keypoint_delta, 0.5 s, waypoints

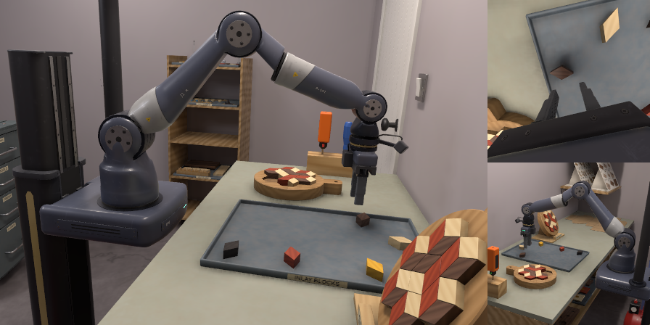R 294 322 889, 0 100 1, -9 1 -100, 44. Base. Camera 404, 1 27 96, 100 -4 0

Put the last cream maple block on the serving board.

R571519390498499500502499499 B500500500
